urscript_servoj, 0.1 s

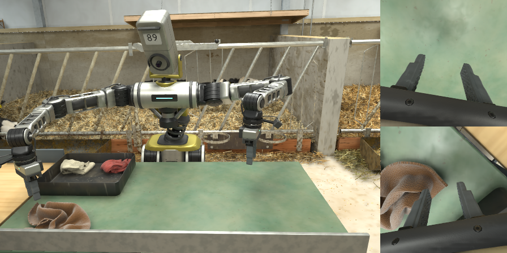R joints 88 51 -93 62 -87 83 -132, 543 -397 886, 3 5 -100, -60 -80 -6, 42. L joints 125 74 -122 110 -81 89 -74, 388 361 963, 0 0 -100, 96 -29 0, 57. Torso joints 373. Base. Camera 1371 238 1406, -95 -9 -31, -9 100 -3
servoj([1.5335, 0.8961, -1.6259, 1.0895, -1.5123, 1.4447, -2.3034]) # right
rq_move(159) # right
servoj([2.1818, 1.2851, -2.1294, 1.9192, -1.4053, 1.5505, -1.2842]) # left
rq_move(122) # left
set_torso([0.373])
set_base([0.000, 0.000, 0.0000])

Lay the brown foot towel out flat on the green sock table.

servoj([1.4645, 0.8869, -1.6308, 1.0671, -1.5194, 1.3740, -2.3357]) # right
set_base([0.000, 0.000, 0.0001])
